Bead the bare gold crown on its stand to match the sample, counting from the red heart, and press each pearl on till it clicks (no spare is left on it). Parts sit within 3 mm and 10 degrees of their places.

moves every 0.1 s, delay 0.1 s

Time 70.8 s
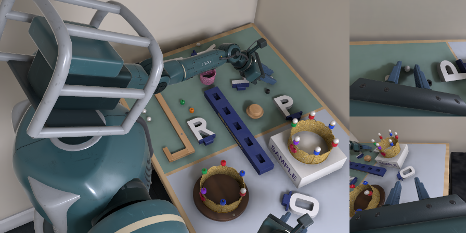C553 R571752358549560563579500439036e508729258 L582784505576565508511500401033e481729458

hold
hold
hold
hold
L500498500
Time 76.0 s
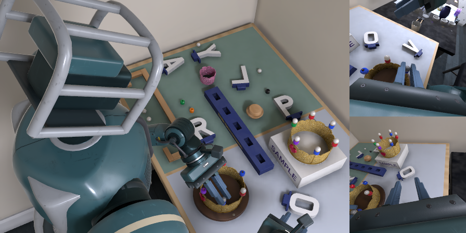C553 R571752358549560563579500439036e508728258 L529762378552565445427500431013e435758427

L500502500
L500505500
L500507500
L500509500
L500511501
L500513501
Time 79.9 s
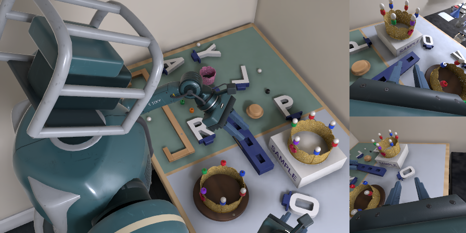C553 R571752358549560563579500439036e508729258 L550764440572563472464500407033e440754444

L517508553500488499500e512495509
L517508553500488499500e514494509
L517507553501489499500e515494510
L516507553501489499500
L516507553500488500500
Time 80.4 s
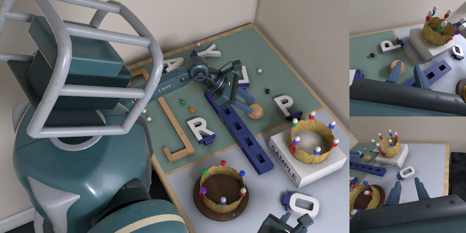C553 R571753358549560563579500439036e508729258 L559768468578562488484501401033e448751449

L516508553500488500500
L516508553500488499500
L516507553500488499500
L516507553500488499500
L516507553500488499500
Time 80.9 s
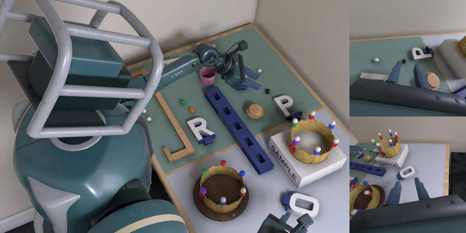C553 R571752358549560563579500439036e508729258 L567771493579561502503500400033e459744456

L514507548501489500500e528481510
L512506541501491500500e526480509
L508508526500495500500e519485506
L503510514e510491503
L501508504501499500500e504497500
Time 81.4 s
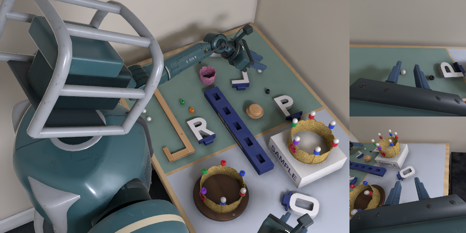C553 R571753358549560563579500439036e508729258 L573776514579560514518499402033e471736460

hold
hold
hold
L500505499
L500509499
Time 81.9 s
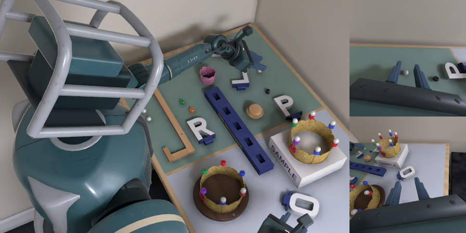C553 R571752358549560563579500439036e508728258 L573777514579560515518500402033e471735460

L500513499
L501514500
L500513500
L500510500
hold
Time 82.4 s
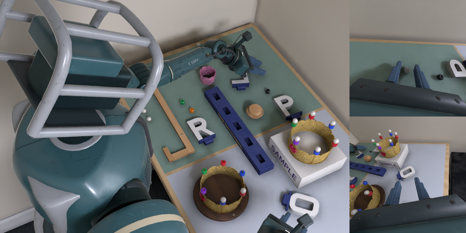C553 R571752358549560563579500439036e508728258 L573783514579560515518500402033e472735460

L500502500
L500500500
L500500500500500500467
hold
hold
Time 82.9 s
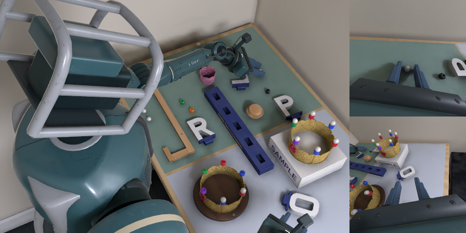C553 R571752358549560563579500439036e508728258 L573784514579560515518500402023e473734460

hold
hold
hold
L500497500
L500493500
L499486495
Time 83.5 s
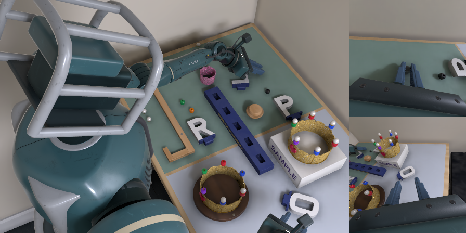C553 R571752358549560563579500439036e508728258 L573783514579560515518500402013e472735460

L497479486499501500500
L494477473500504500500
L490482459500507500500
L488488449500510500500e475523483
L488490446499511500500
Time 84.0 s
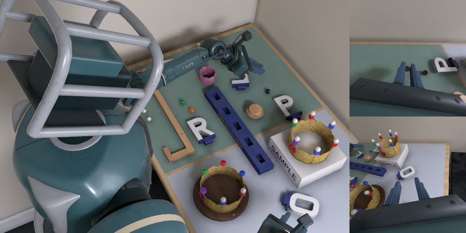C553 R571752358549560563579500439036e508728258 L570774501579560510512501401013e461744455

L488490446499511500500
L488490445500512500500
L488490445500512500500
L488490446499512500500
L488490446499511500500e486509486
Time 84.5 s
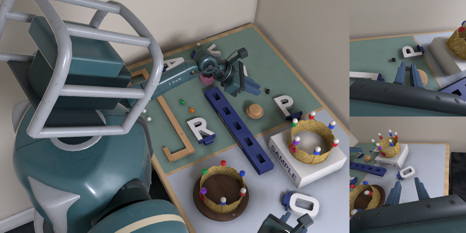C553 R571752358549560563579500439036e508729258 L563768473579560494492501400013e450751449

L488490445500511500500e487509485
L487490446500511500500e488507486
L487490446499512500500e489506488
L487489446499512500500
L488490446500511500500
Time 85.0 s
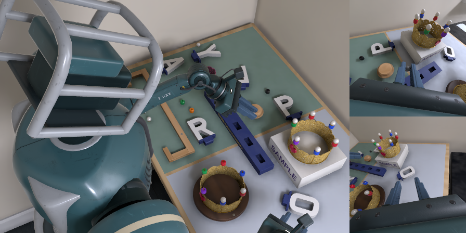C553 R571752358549560563579500439036e508729258 L555762442576560476470500405013e444755442

L487490447500511500500
L487489447499511500500
L487489447499511500500e498504486
L487489447500511500500e500504485
L487491451500510500500e500503486
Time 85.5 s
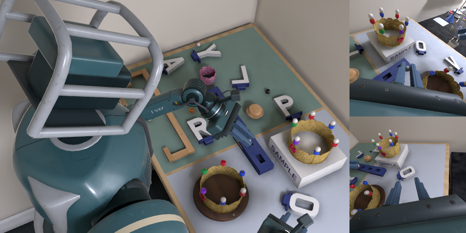C553 R571752358549560563579500439036e508729258 L548757413570560462452500412013e442757435

L489494458500508500500
L493500470500505500500
L497507485500503500500
L499509495
hold
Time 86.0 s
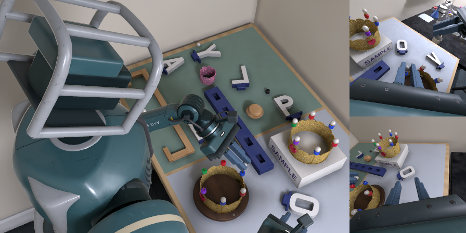C553 R571752358549560563579500439036e508729258 L544757400567560456445500417013e441758431

hold
hold
L500501501
L500502501
L499503500
L500504500
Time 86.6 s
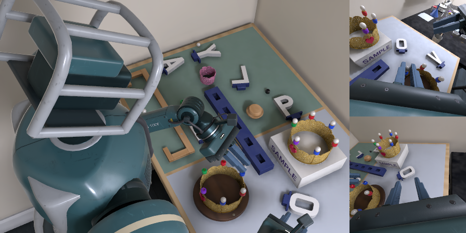C553 R571752358549560563579500439036e508729258 L544758400567560456445500417013e440758431

L500505500
L500505500
L500504500
L500503500
L500503500
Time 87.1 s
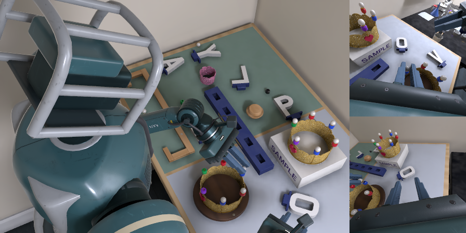C553 R571752358549560563579500439036e508728258 L544761400567560456445500417013e440758431

L500504500
L500504500
L500503500
L500502500
hold
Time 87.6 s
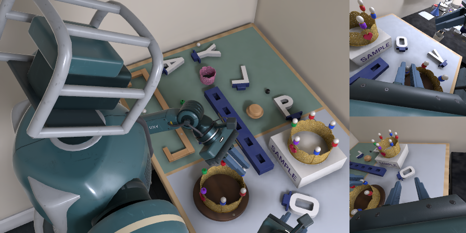C553 R571752358549560563579500439036e508728258 L544762400567560456445500417013e439758431

hold
L500502500
L500505500
L500507500
L499509500
L499512500
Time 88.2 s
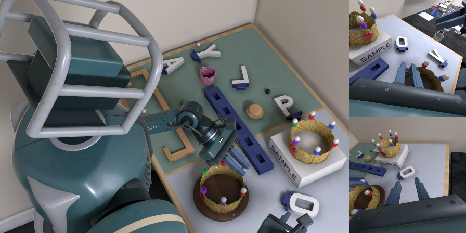C553 R571752358549560563579500439036e508728258 L544762400568559456445501416013e438758431

L499514500
hold
hold
L499511500
L499509500
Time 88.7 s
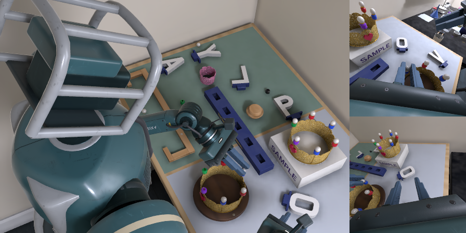C553 R570752358549560563579500439036e508729258 L544763400568558456445501416013e437758431

L500507500501500503500
L500506500
hold
hold
L500500500500500500500
hold
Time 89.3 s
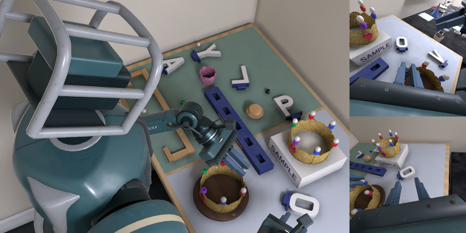C553 R571752358549560563579500439036e508729258 L544763400568559456445501416013e438758431

hold
hold
L501500500500500500517
hold
hold
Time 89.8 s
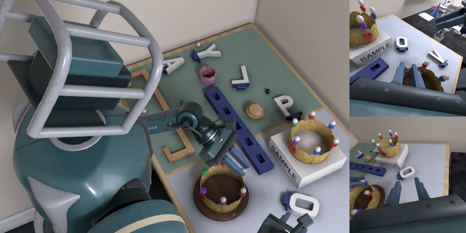C553 R571752358549560563579500439036e508728258 L544763400568559456445501416030e438758431

L500500500
L500499500
L499497500500500501500
L498492503
L498484509500499501500
